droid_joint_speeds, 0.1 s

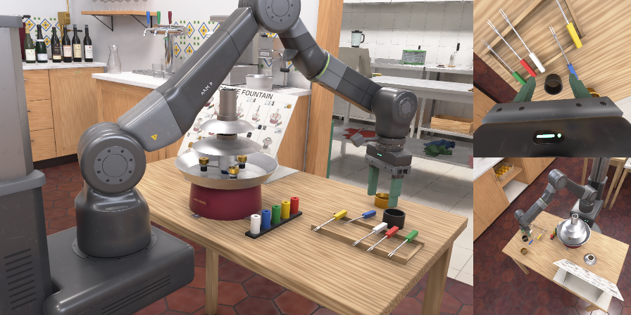R joints 26 55 61 0 65 4, 597 -329 844, -1 0 -100, 49 87 0, 69. Torso joints 399. Base. Camera -366 -697 1219, 72 63 -29, 67 -75 3

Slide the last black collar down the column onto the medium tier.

[0.02, 0.36, -0.62, 0.04, 0.26, 0.13, 0.38, 0.000, 0.000, 0.000, 0.00]
